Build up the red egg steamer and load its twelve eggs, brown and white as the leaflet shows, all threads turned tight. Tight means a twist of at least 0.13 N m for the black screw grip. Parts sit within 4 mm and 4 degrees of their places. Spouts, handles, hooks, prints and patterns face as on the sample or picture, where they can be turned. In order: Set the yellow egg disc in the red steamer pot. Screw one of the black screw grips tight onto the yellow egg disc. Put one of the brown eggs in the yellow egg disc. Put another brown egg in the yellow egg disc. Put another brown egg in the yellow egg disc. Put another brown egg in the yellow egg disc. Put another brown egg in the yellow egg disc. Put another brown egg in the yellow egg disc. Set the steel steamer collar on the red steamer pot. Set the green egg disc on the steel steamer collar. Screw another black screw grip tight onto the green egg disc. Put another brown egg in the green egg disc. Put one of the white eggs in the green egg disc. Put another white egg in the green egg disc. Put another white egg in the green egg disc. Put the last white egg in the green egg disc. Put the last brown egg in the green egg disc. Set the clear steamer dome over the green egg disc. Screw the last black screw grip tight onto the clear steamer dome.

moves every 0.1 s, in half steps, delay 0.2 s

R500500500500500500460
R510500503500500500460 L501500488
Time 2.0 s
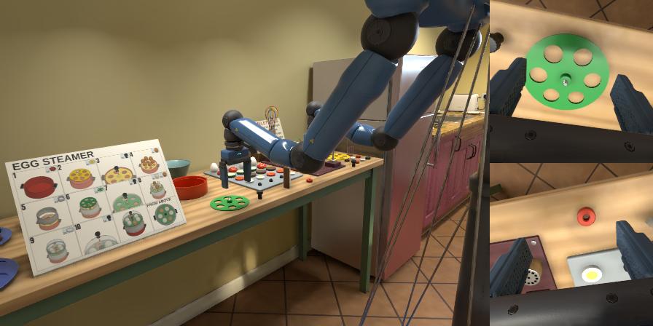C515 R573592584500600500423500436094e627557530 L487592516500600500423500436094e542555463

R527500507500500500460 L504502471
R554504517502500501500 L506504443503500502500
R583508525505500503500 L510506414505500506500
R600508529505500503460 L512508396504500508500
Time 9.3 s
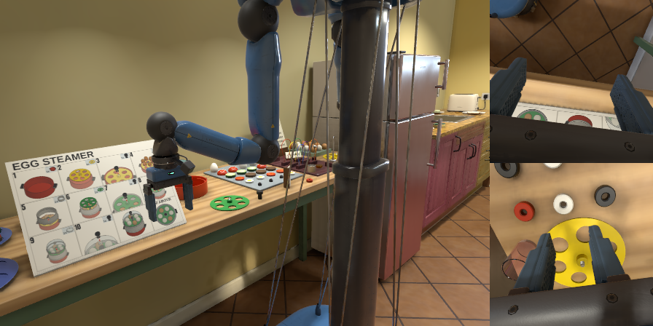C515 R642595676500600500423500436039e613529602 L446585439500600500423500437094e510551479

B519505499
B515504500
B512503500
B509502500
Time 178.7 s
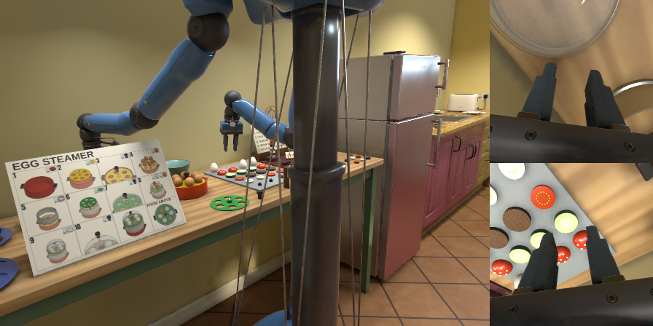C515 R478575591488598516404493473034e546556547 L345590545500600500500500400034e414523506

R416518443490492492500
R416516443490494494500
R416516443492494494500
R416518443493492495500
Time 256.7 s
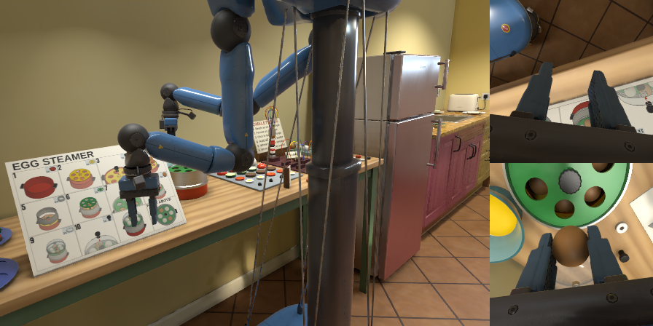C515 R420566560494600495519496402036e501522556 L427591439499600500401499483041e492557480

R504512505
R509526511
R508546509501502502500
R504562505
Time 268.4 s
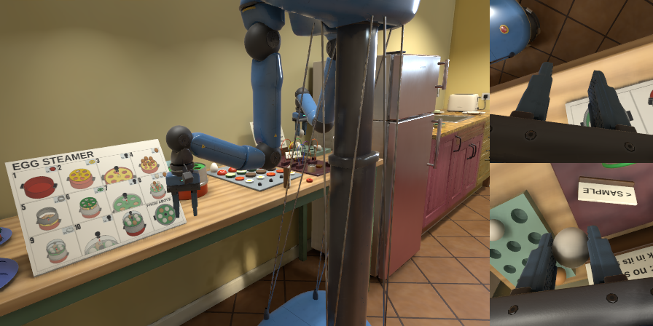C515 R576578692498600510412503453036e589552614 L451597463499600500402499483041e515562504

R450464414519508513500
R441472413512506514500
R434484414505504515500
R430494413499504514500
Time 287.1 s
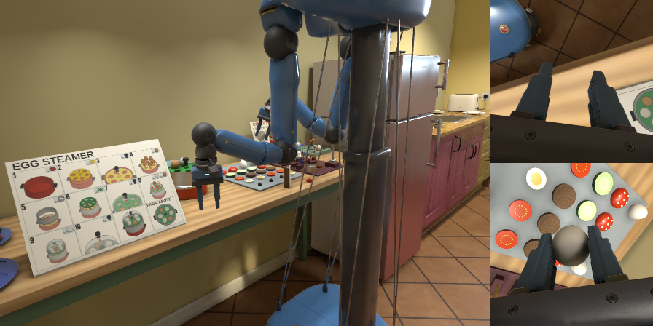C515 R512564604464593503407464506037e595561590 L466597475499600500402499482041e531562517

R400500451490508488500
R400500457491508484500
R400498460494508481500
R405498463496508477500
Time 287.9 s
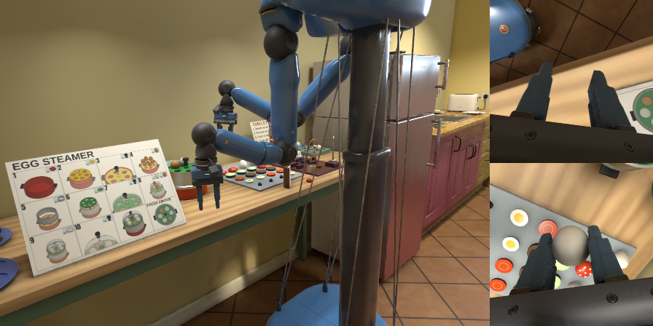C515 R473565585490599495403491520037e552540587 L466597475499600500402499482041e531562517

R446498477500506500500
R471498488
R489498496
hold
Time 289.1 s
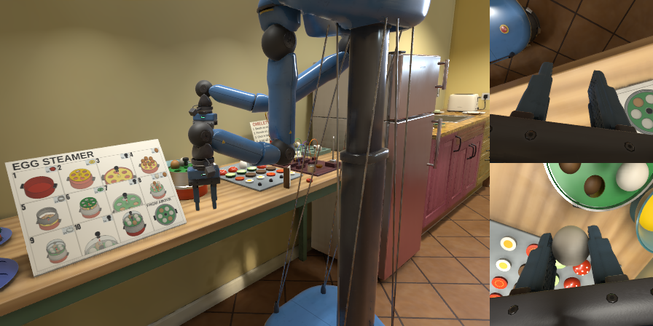C515 R453564576496600495403497526037e533522580 L464596473499600500402499482041e528562514

B497542500
B497542500
B497540499
B498537499
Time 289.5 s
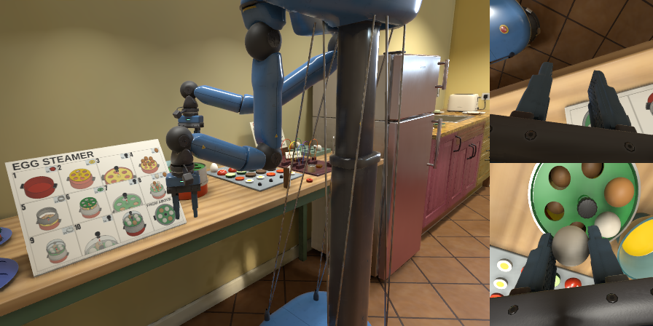C515 R438565561496600495403497526037e521522569 L449597459499600500402499482041e516562502

B498531500
B498524500
B498516500
B499507500
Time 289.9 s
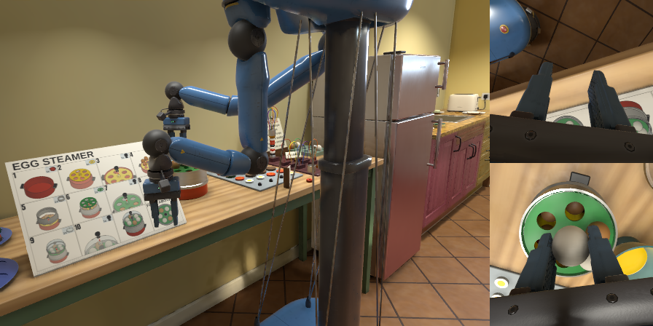C515 R427565550496600495403498526037e509522557 L438597448500600500402500483041e504562490

hold
hold
hold
hold
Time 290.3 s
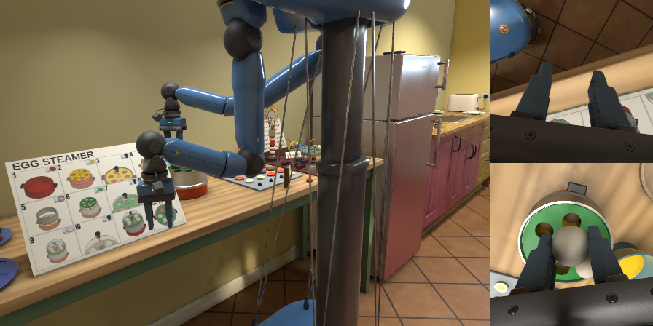C515 R425565548496600495403497526037e506522554 L436597446499600500402499483041e501562487

hold
hold
hold
hold
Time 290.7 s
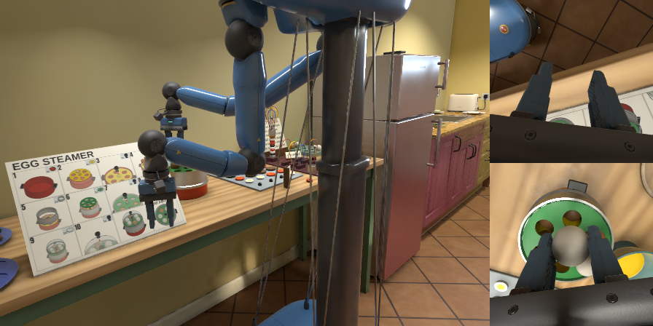C515 R425565549496600495403497526037e506522554 L436597446499600500402499483041e501562487

hold
R501514507
R501532510
R501554507502502499500
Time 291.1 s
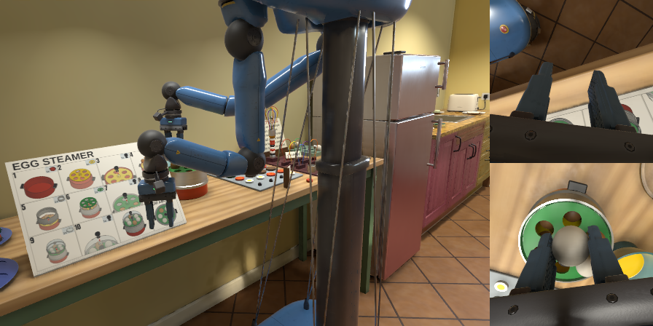C515 R425565549496600495403497526037e506522554 L436597446499600500402499483041e501562487

R500568503
R500564500
R500550500
R500536500
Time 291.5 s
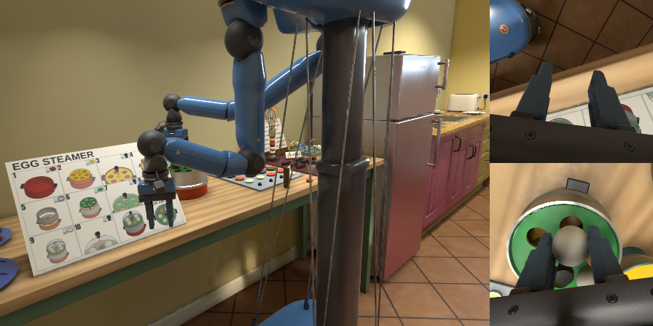C515 R426578550497600496404498527037e507523554 L436597446499600500402499483041e501562487

R500522500500500500510
R500510500500500500505
hold
hold
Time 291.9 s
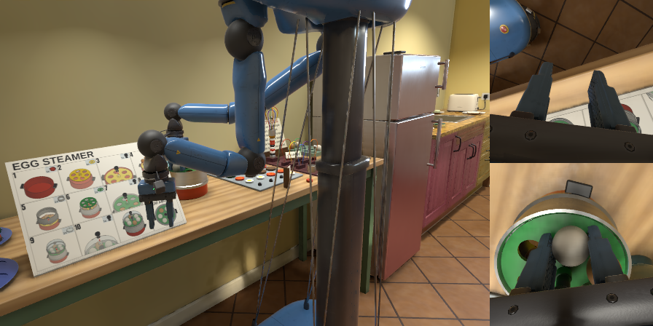C515 R425585550497600496404498527037e507523554 L436597446499600500402499483041e501562487

hold
hold
hold
hold
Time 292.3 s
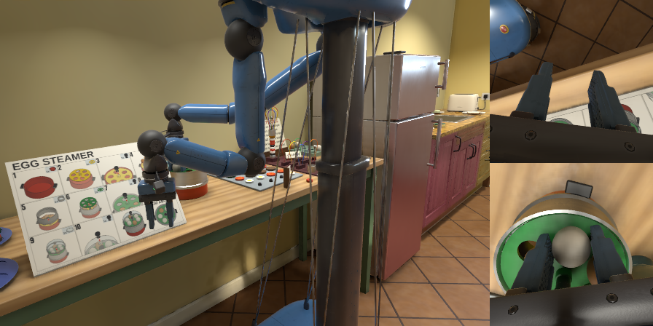C515 R425585550497600496404498527042e507523554 L436597446499600500402499483041e501562487

hold
R502482499
R503462500
R517440507500502500500
R536430517500504500500
R566448528
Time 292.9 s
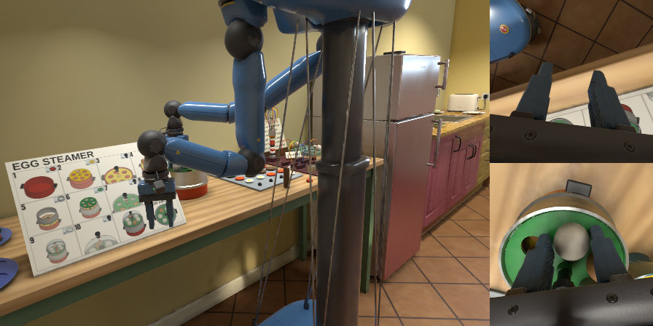C515 R426581550497600496404498527042e508524554 L436597446499600500402499483041e501562487

R589472536500504500504
R595492540501504510500
R591500541501504520500
R592502539502502524500
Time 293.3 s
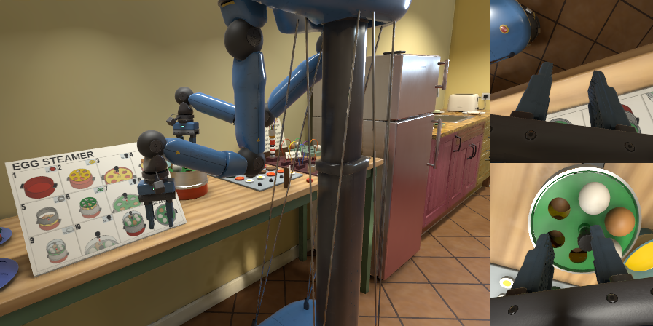C515 R439570556495600496404497529042e518536557 L436597446499600500402499483041e501562487

R598502540503502521500
R599504541504504517500
R599504544505504515500
R599504547505504509500
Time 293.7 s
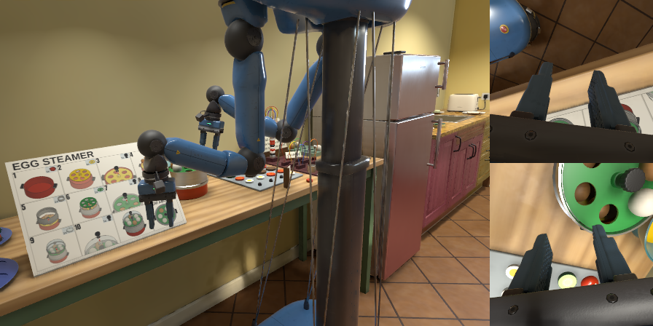C515 R459569565478598498407480531046e541552560 L436597446499600500402499483041e501562487

R600504551505504506500
R596504557507504505500
R595502561510504502500
R593502562510504499500
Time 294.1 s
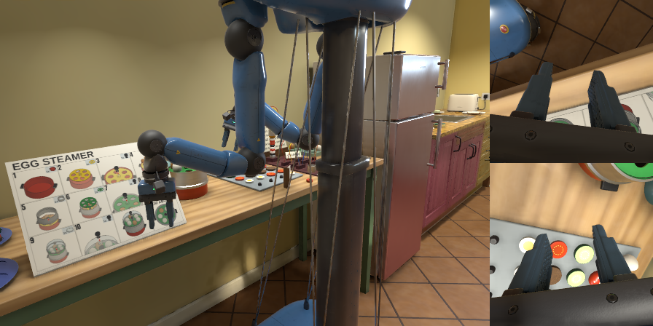C515 R481570575469595502410470533046e563560560 L436597446499600500402499483041e501562487

R593504565509506498500
R593504568510506497500
R593504568510506494500
R591502569510506494500
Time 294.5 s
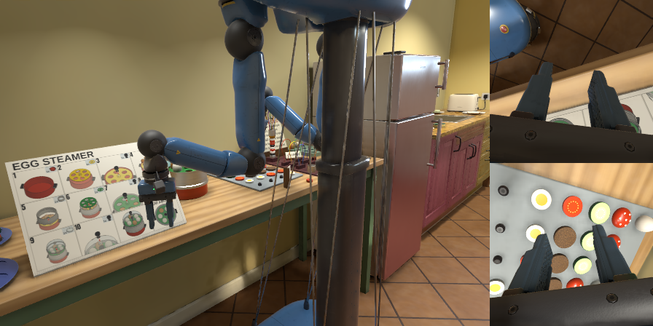C515 R502570589468594509412467535046e579562557 L436597446499600500402499483041e501562487

R590502570511506491500
R587504576512506490500
R583504581512506490500
R580502587509506489500
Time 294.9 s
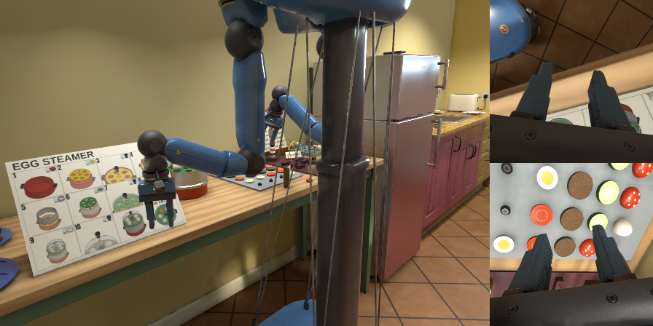C515 R520570602472595516412468536046e587562552 L436597446499600500402499483041e501562487

R575502591509506489500
R571504592508506488500
R571504592505506488500
R572502593505506488500
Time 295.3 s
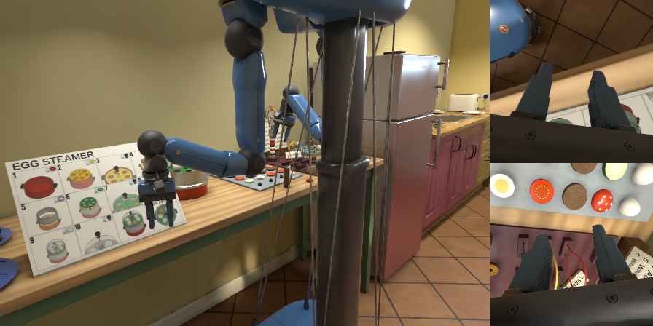C515 R540571622480595525412472537046e584562552 L436597446499600500402499483041e501562487

R573502591504506489500
R573502591502504490500
R571502592501504492500
R570502590498504491500
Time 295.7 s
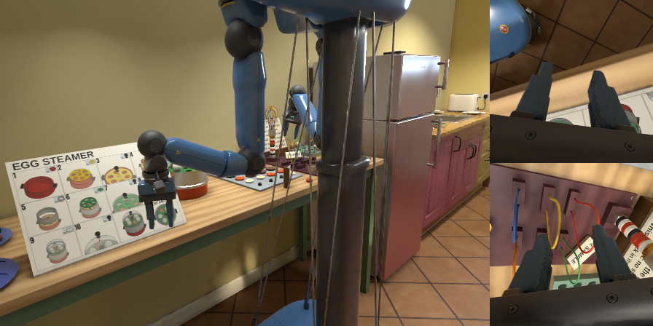C515 R556571642489595528411478540046e580562563 L436597446499600500402499483041e501562487

R570504590495504491500
R567510590488504492500
R561518590483504493500
R554528588475504495500
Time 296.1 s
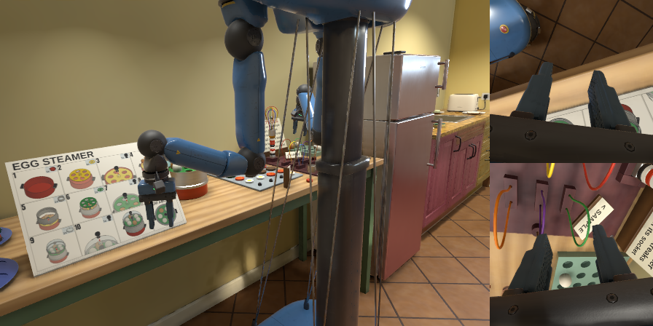C515 R569572659494596527411483543046e580559580 L436597446499600500402499483041e501562487

R548538583469504498500
R545544583475504498500
R543548584483504499500
R541552581
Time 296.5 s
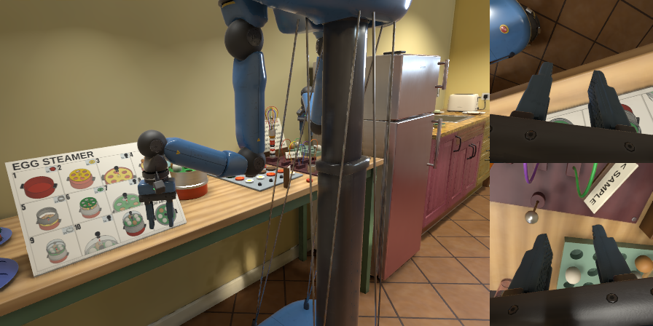C515 R583578681499600508412495548046e583550602 L436597446499600500402499483041e501562487

R540556577499502498500
R530552559502504499500
R517542535
R507528515
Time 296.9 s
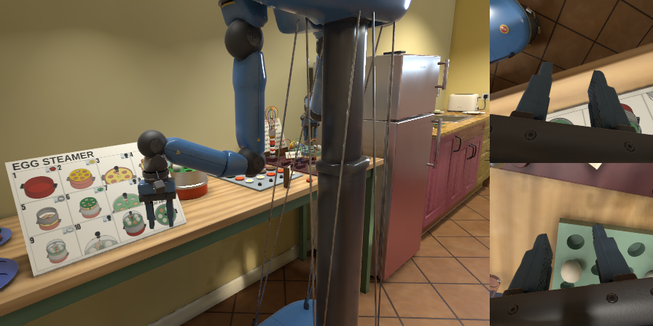C515 R591588697499600499413500550046e587537620 L436597446499600500402499483041e501562487

R503512503
R501502502
hold
hold
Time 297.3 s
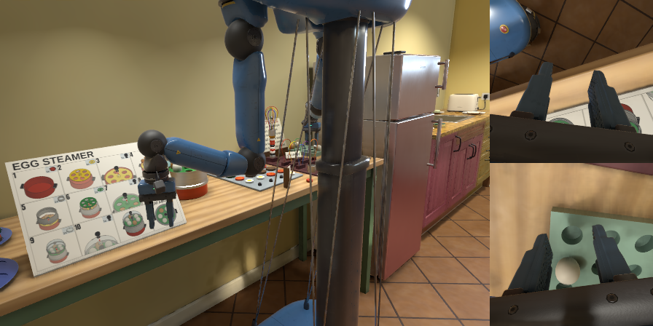C515 R595596703500600500414500551046e588532624 L436597446499600500402499483041e501562487

B501495500
B503483500
B506470501
B507462501
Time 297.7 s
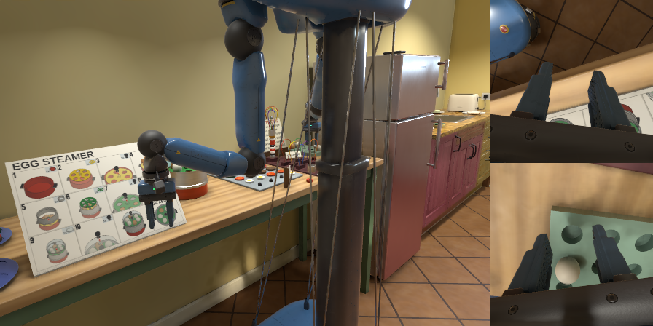C515 R595596704500600500414500551046e588532624 L436597447499600500402499483041e501562488

B507463500
B505473499
R497496497
hold
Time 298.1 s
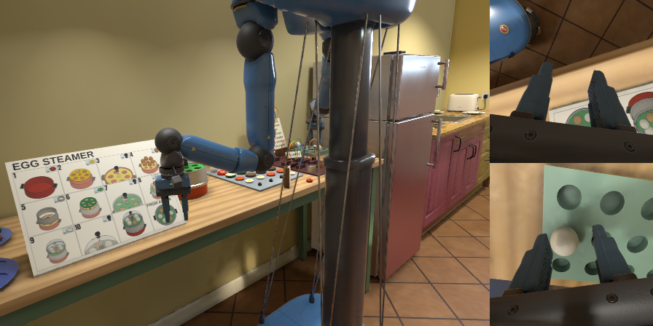C515 R603596714500600500414500551046e598532636 L445597456499600500402500482041e511562499

hold
hold
hold
hold
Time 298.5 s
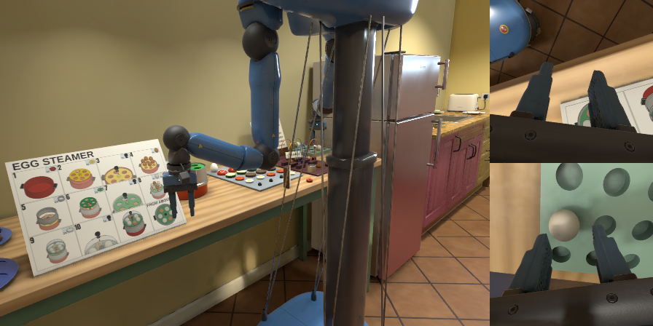C515 R606596718500600500414500551046e600532638 L448597460499600500402499483041e512562502

hold
hold
hold
hold
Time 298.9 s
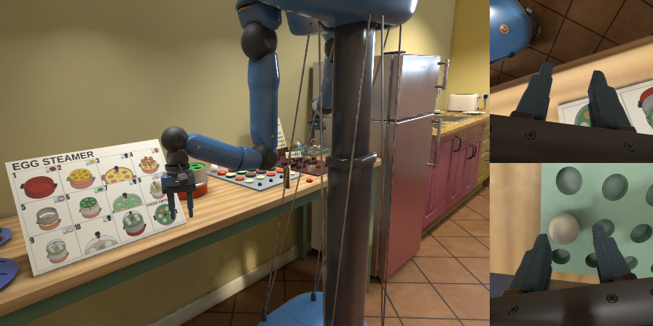C515 R606597718500600500414500551046e599532638 L448596461499600500402499483041e512562501

R503506492 B500500500
R513524494
R511542498
R506552500
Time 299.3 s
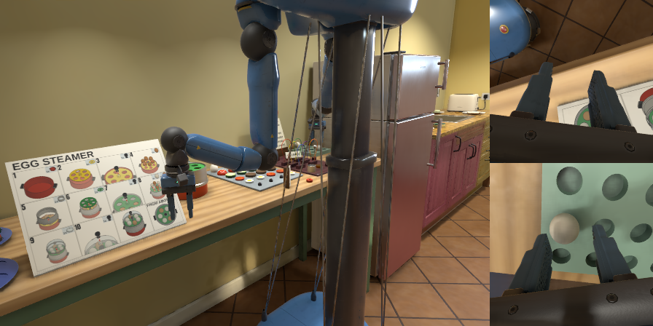C515 R606596717500600500414500551046e600532638 L447597460499600500402500483041e512562501

R500542500
R499524498
R497510497
hold
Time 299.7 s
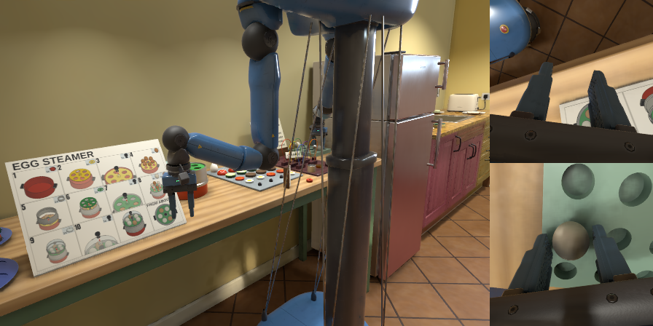C515 R608606717499600500414500551046e601532639 L448596461499600500402499483041e513562502

hold
R501500502500500500487
hold
hold
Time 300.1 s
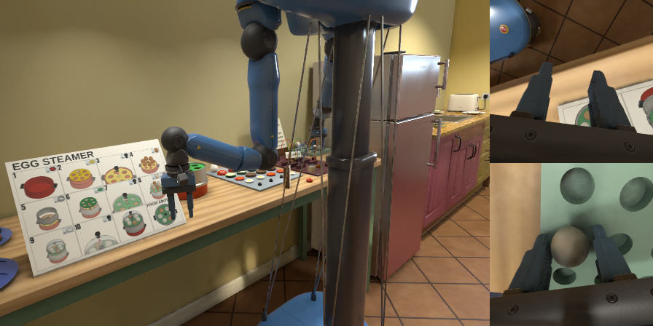C515 R608608717500600500414500551046e600531639 L448597460499600500402499483041e512562502

hold
hold
hold
hold
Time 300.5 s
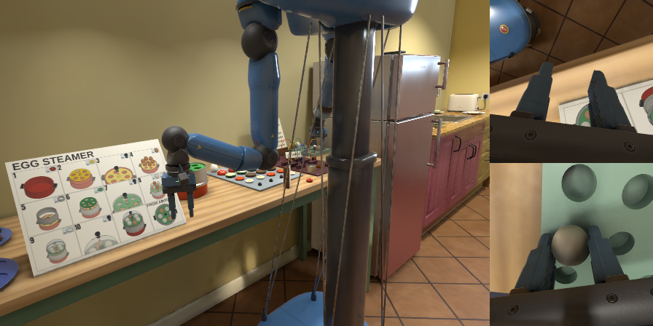C515 R608608717500600500414500551037e600531639 L448597461499600500402499483041e512562502

hold
hold
R500482500
R499462498
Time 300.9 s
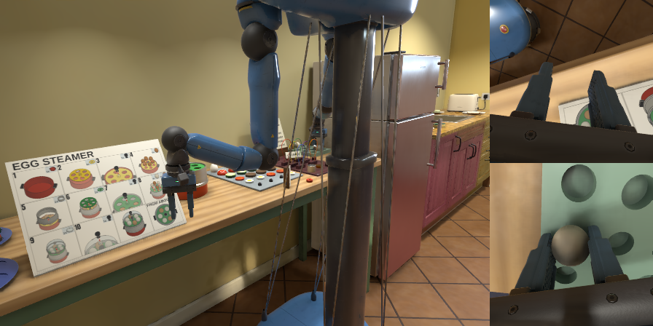C515 R608608717500600500414500551037e600531639 L448597461499600500402499483041e512562502

R493436492500502500500
R484414482500506500500
R469412464500506500500
R454422450498506501500
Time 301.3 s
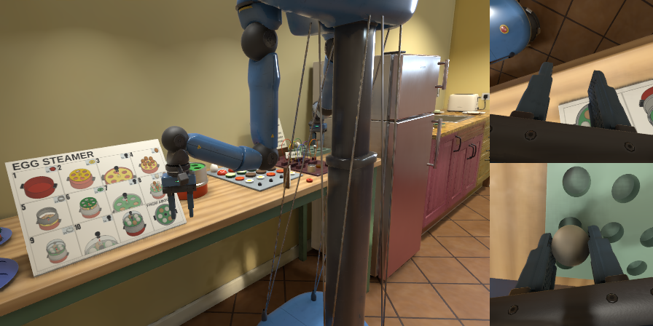C515 R607600716500600501414500551037e600534637 L448597461499600500402499483041e512562502

R444434438498506501500
R438444432503506500500
R440452433517506501500
R442454436530504504500
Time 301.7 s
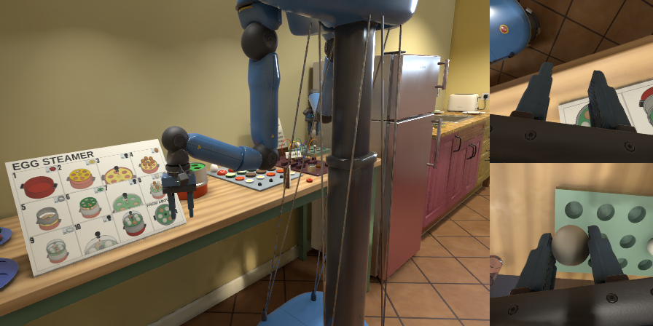C515 R596580704500600502417499556037e596542628 L448597461499600500402499483041e512562502

R441452435532504507500
R438448432531506508500
R437448430528506511500
R437450430523504512500
